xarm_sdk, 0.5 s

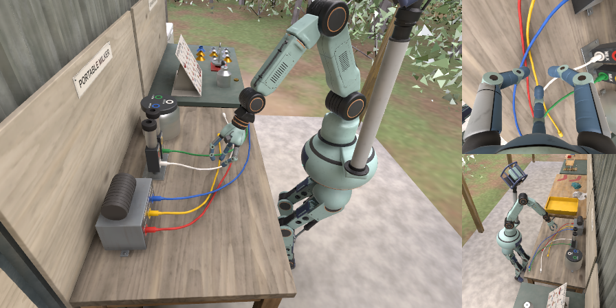R 428 313 970, 33 30 -90, 76 -64 7, 36, tips 0 -26 146, 22 13 147, -22 13 147. Base. Camera 291 1057 1607, 10 -77 -63, -98 -20 8
arm.set_servo_cartesian([428.0, 312.9, 969.7, 175.8, -26.0, 51.8])
arm.set_gripper_position(213)
arm.move_thumb(0.0, -25.8, 146.4)
arm.move_index(22.5, 12.7, 146.7)
arm.move_middle(-22.4, 13.0, 146.6)
base.move(0.0, 0.0, 0.0)

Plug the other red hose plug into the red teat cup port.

arm.set_servo_cartesian([415.9, 278.9, 957.3, 171.2, -15.6, 66.3])
arm.set_gripper_position(215)
arm.move_thumb(0.0, -25.9, 146.9)
arm.move_index(22.4, 12.7, 146.7)
arm.move_middle(-22.8, 12.8, 147.0)
base.move(0.1, 0.1, 0.0)
